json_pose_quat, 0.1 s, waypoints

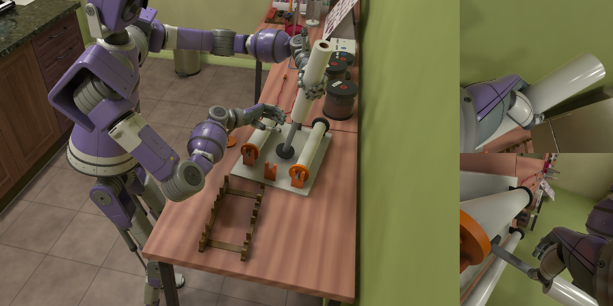R 501 67 159, 93 -22 -28, 26 96 10, 28, tips 15 26 124, 21 68 125, 4 69 125, -13 69 122. L 563 -8 352, -47 -88 -7, -86 45 23, 15, tips 16 -32 122, 22 -65 124, 4 -58 124, -12 -63 119. Base. Camera 409 -1053 954, -5 77 -64, 100 6 -1
{"right": {"position": [0.501, 0.067, 0.159], "rotation": [0.600, 0.135, 0.788, -0.039], "gripper": 0.028, "thumb": [0.015, 0.026, 0.124], "index": [0.021, 0.068, 0.125], "middle": [0.004, 0.069, 0.125], "ring": [-0.013, 0.069, 0.122]}, "left": {"position": [0.563, -0.008, 0.352], "rotation": [0.623, 0.445, -0.579, 0.280], "gripper": 0.015, "thumb": [0.016, -0.032, 0.122], "index": [0.022, -0.065, 0.124], "middle": [0.004, -0.058, 0.124], "ring": [-0.012, -0.063, 0.119]}, "base": [0.000, 0.000, 0.000]}

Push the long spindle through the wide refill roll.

{"right": {"position": [0.467, 0.076, 0.156], "rotation": [0.535, 0.136, 0.833, -0.036], "gripper": 0.057, "thumb": [0.015, 0.009, 0.124], "index": [0.021, 0.085, 0.125], "middle": [0.004, 0.084, 0.125], "ring": [-0.013, 0.081, 0.122]}, "left": {"position": [0.562, -0.006, 0.352], "rotation": [0.622, 0.445, -0.580, 0.280], "gripper": 0.000, "thumb": [0.020, -0.052, 0.116], "index": [0.020, -0.049, 0.119], "middle": [0.004, -0.057, 0.124], "ring": [-0.012, -0.060, 0.119]}}
